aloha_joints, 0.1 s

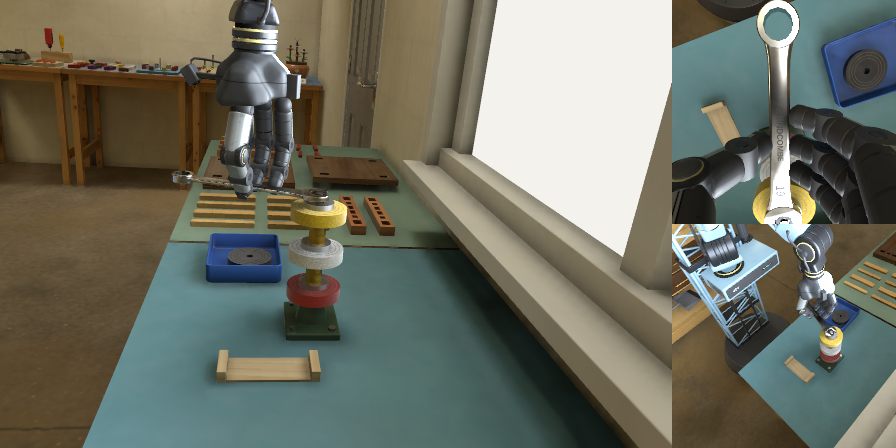R joints 21 16 28 116 -10 50 -56, 602 32 218, 0 0 -100, 36 93 0, 14, tips 0 -23 175, 30 13 177, 0 14 177, -30 16 177. Torso joints 472. Camera 617 -749 441, 14 93 -34, 99 -12 8
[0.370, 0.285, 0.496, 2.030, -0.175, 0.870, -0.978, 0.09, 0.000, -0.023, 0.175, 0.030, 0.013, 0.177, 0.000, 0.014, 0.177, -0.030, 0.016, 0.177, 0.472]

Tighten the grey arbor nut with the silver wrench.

[0.348, 0.291, 0.487, 2.021, -0.175, 0.872, -0.914, 0.00, 0.000, -0.001, 0.166, 0.030, 0.006, 0.174, 0.000, 0.006, 0.174, -0.030, 0.005, 0.173, 0.472]
